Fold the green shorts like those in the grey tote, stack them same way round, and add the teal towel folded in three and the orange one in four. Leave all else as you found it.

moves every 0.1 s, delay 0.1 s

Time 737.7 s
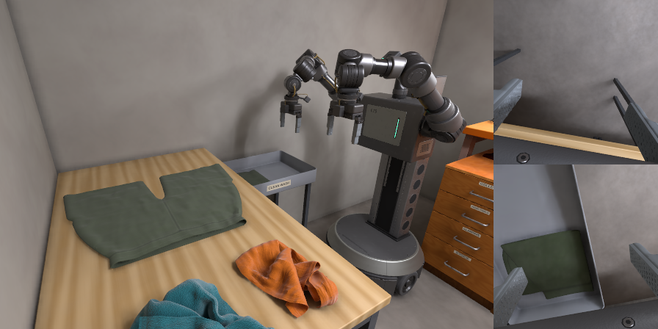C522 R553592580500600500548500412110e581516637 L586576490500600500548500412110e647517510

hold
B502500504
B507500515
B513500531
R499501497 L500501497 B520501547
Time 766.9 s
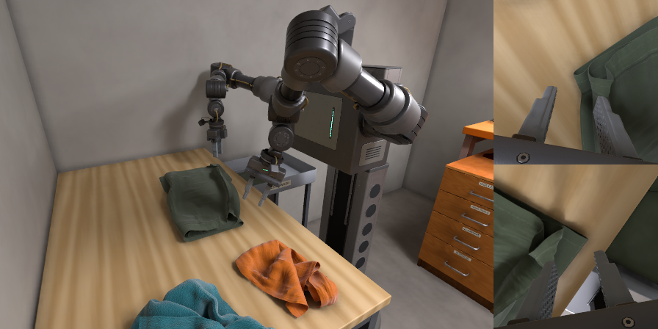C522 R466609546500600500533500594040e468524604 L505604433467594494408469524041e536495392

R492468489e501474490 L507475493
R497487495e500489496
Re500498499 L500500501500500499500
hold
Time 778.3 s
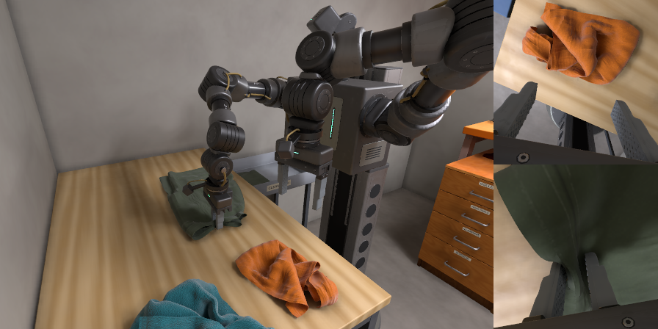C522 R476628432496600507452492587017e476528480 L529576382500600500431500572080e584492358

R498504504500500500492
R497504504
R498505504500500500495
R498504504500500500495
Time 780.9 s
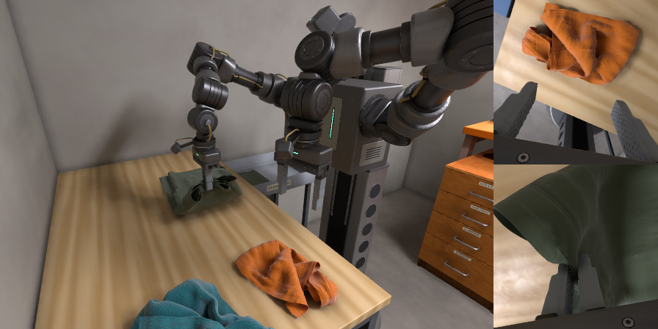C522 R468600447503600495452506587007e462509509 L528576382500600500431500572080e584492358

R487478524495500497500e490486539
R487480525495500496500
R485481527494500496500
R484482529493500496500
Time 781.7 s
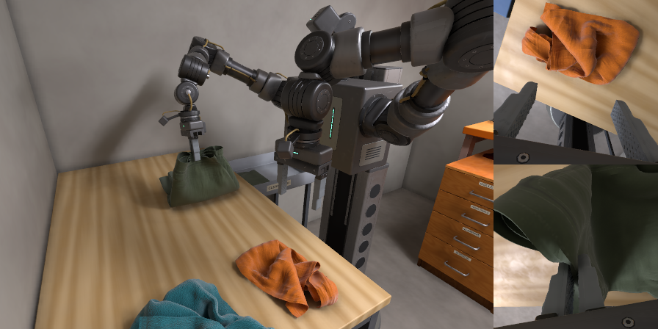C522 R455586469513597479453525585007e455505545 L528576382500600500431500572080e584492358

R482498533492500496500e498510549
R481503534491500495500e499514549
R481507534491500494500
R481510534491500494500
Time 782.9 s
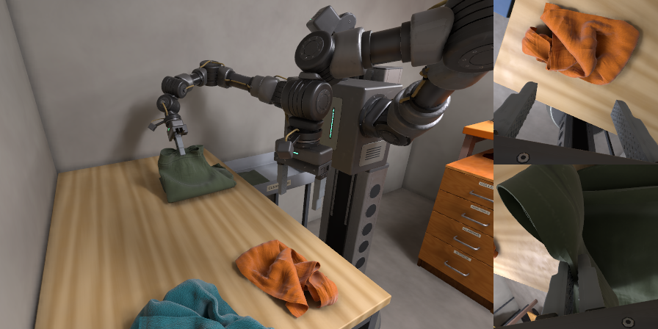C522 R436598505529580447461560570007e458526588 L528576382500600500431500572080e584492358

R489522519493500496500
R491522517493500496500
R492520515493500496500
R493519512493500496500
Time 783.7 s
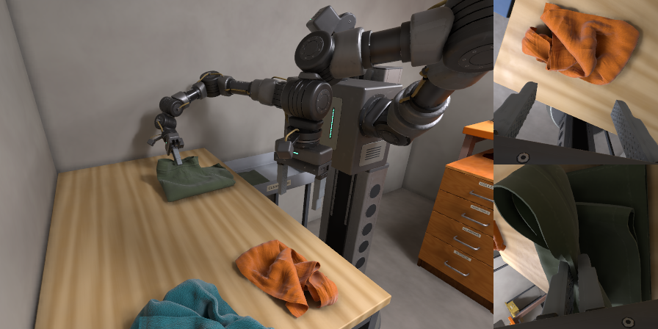C522 R429615517537566434468575558007e458540593 L528576382500600500431500572080e584492358

R497514506496500498500
R498512504497500498500
R499507503
R499503501499500499500
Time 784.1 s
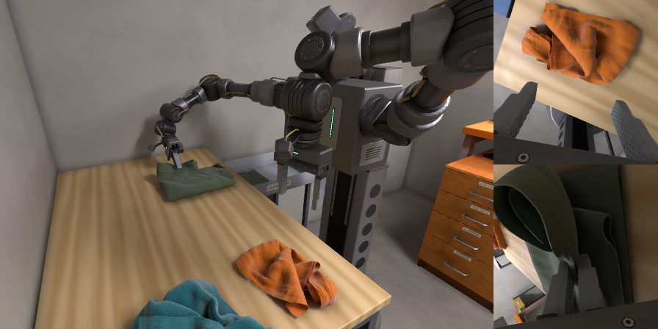C522 R428620519538562432470578555007e458544592 L528576382500600500431500572080e584492358

R500500500
hold
hold
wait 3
R500498500500500501506
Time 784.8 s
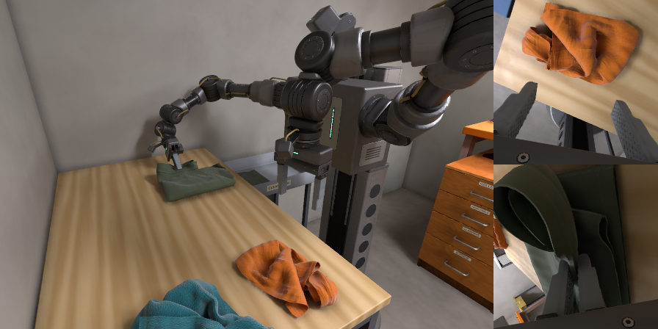C522 R428620519539562432470579554007e457544592 L528576382500600500431500572080e584492358

R500497500501500501512
R500496501
R500497502501501501512
R499499502501501501500
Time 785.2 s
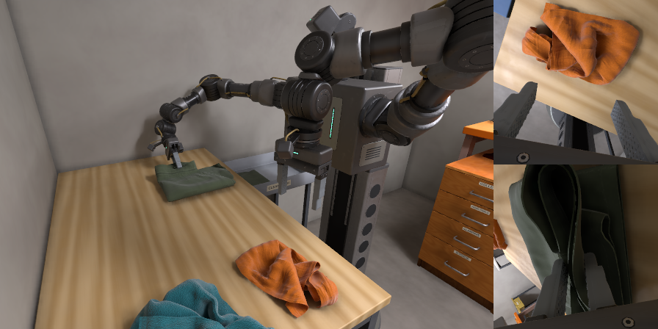C522 R428619519538563432469578555028e458543593 L528576382500600500431500572080e584492358

R498500502502500501500
R497500504503500502500
R496501507504500503500
R495502511505500503500
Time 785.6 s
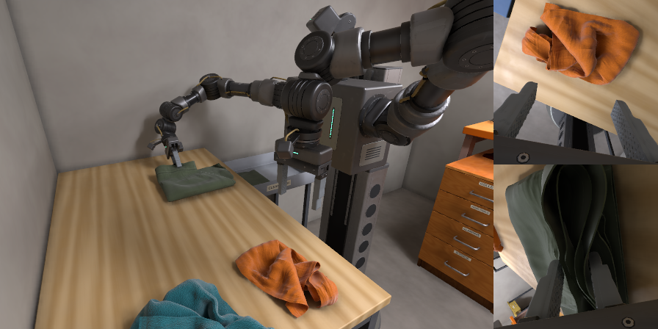C522 R427619521536567434468575558028e458542593 L528576382500600500431500572080e584492358

R493504514506500503500
R491504516506500503500
R490503516506500504500e500500498
R490503518508500504500
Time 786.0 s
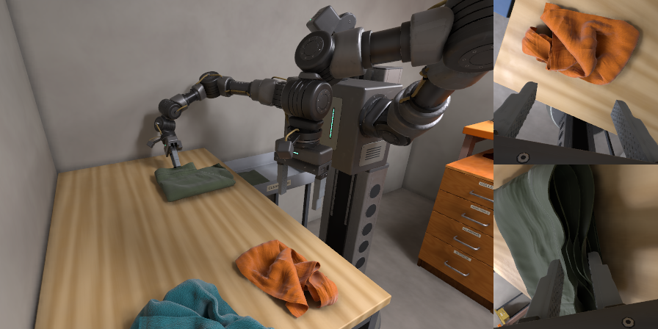C522 R424620527533573440465568564028e458540592 L528576382500600500431500572080e584492358

R489503520509500504500
R488503521509500505500e499496495
R488502521509500505500
R490503518509500505500
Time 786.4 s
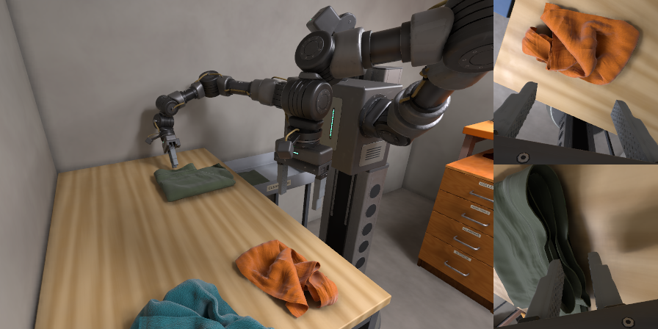C522 R419622535528582449461558572028e457539591 L528576382500600500431500572080e584492358

R493501513509500505503
R496498508509500505500
R499491504509500505506
R501483502508499505500
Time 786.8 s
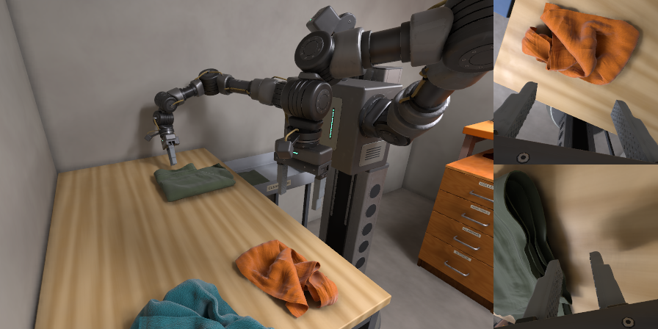C522 R417621539523588458458547577034e457537590 L528576382500600500431500572080e584492358

R502475500508499505503
R503467499508500504500
R505460496508500504503
R508455493509500504500
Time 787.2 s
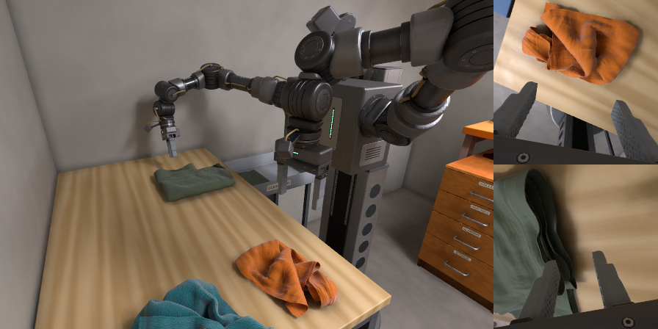C522 R418609539516594470455534582040e459528591 L528576382500600500431500572080e584492358

R509455491508500504500
R506470494505500503500
R502488498
hold
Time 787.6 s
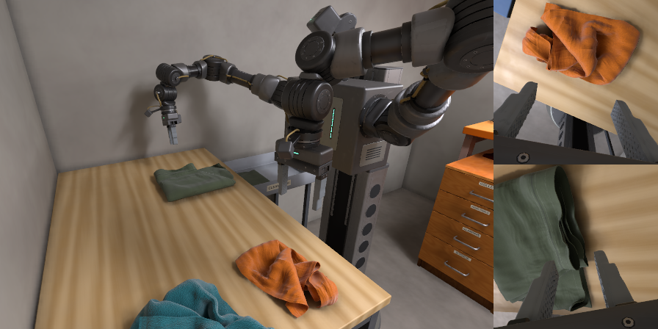C522 R421596536512597477453526585040e460521590 L529576382500600500431500572080e584492358

R499501500
hold
hold
hold
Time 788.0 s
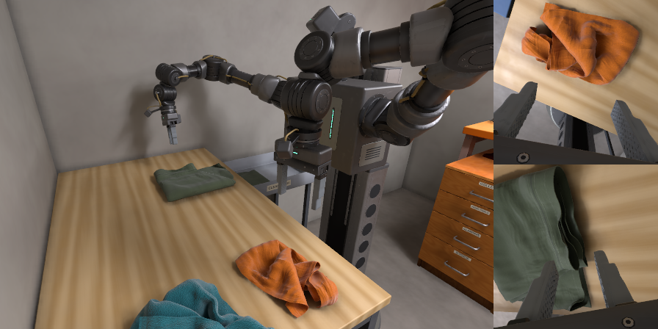C522 R420596537512597477453526585040e460521590 L528576382500600500431500572080e584492358

R501499499
hold
hold
hold
R503499495501507499503
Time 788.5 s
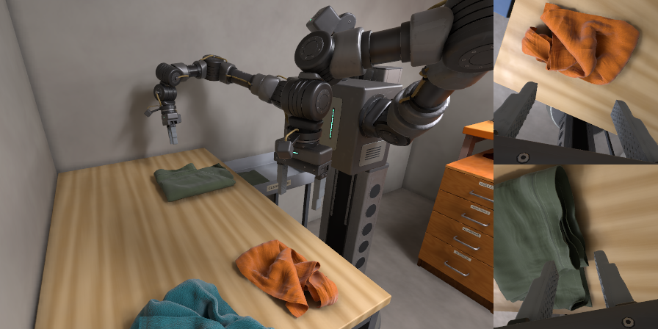C522 R421596536512597477453526585040e460521590 L528576382500600500431500572080e584492358

R506498489503514498500
R509497486503518498500
R509497486503519498500
R509498486503519498500e499498497
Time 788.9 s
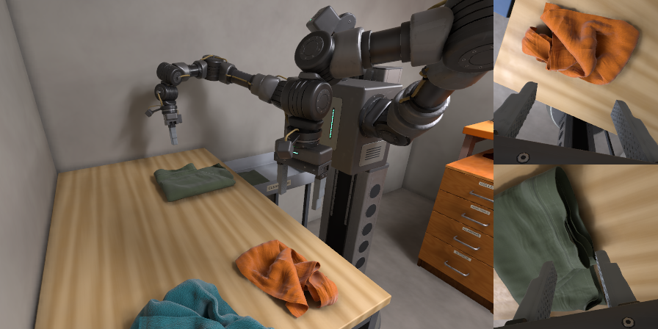C522 R422595533511597478467524591043e460521589 L528576382500600500431500572080e584492358

R509498487503518497504e499495495
R508498487503518497500
R508498487503519498500
R508499486503519498500e499494494
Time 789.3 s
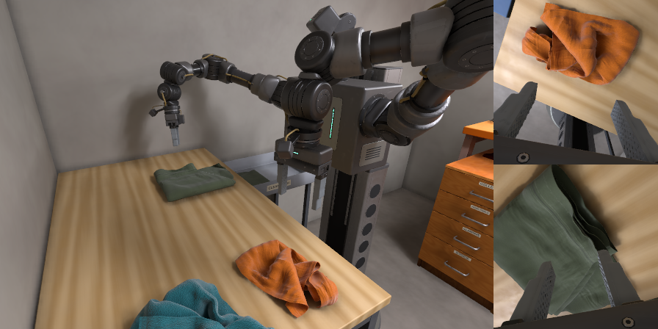C522 R426594527508598480496521598047e459519587 L528576382500600500431500572080e584492358

R509499487503518498503e499492493
R509499488503518497500e499493493
R508498488503518497500e498496492
R508499488503519497500e498496492
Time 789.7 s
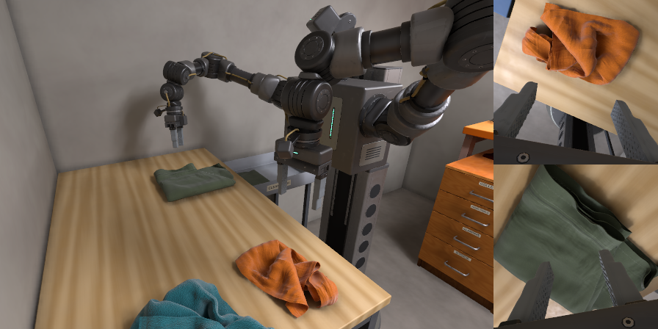C522 R429594522506598482518517597050e459517585 L528576382500600500431500572080e584492358

R508499488503519498504e497498491
R508499488503518498500e496500491
R508500489503518498500e496500491
R508500489503518498500e497497490
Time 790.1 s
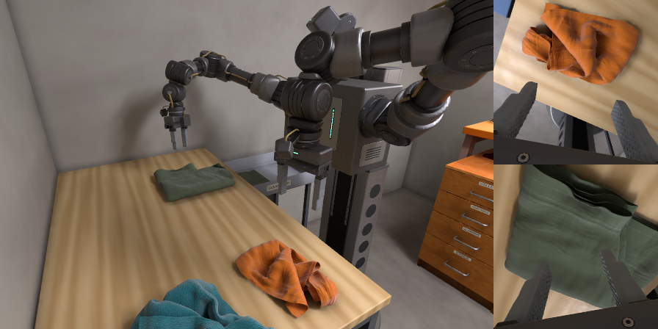C522 R433594517505599485546511588054e457516580 L528576382500600500431500572080e584492358

R508500489503518498503e498494489
R508500489503519497500e498493488
R508500489503519497500
R508500489503518498500
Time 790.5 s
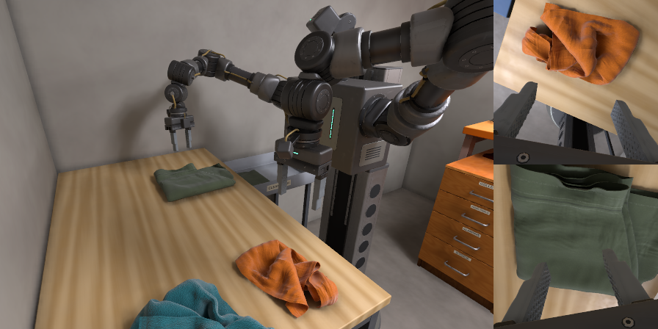C522 R436594512505599487568506573057e456514576 L528576382500600500431500572080e584492358

R508500489503518498503e498496488
R508500490502518498500e499494488
R507499491502518498500
R507499491502518499500
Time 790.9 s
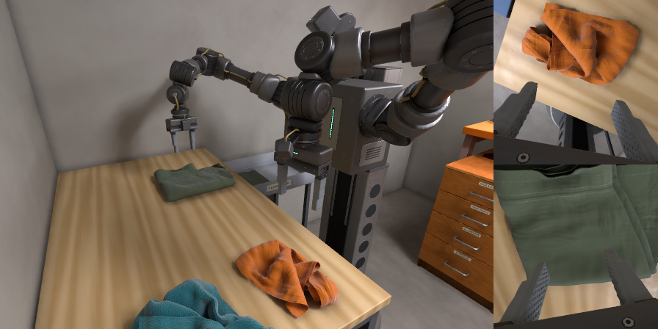C522 R439594508505599490584501554060e455512571 L528576382500600500431500572080e584492358

R507501490502518500500
R507502490502517500500
R507502490501517500500e500494489
R507501491501517501500e502489489
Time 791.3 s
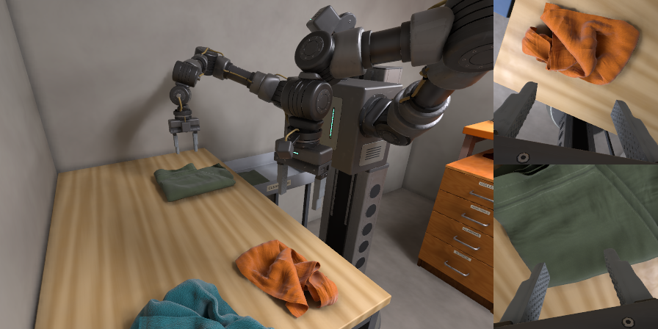C522 R441594504503600492595500532060e455512567 L528576382500600500431500572080e584492358

R507502491502517501503e501491488
R507503491502517501500e499497488
R507504491501518500500e498501489
R507504491501518500500e498501489
